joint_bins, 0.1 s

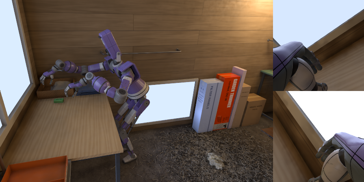R joints 100 29 -40 73 42 -70 7, 734 -203 179, 26 -7 -96, 93 28 23, 51, tips 15 14 124, 21 80 126, 4 80 125, -12 80 122. L joints 92 56 -48 120 41 -72 48, 590 190 193, 37 -5 -93, -92 13 -37, 31, tips 15 -24 124, 21 -70 125, 4 -70 125, -13 -70 121. Torso joints 368. Base. Camera 770 1626 837, -44 -80 -40, -88 47 2

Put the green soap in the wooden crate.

125 128 129 131 135 127 124 199 128 127 128 128 129 128 128 129 128 128 130 128 128 128 128 128 128 128 128 84 128 128 128 128 128 128 128 128 128 128 128 128 128 128 128 128
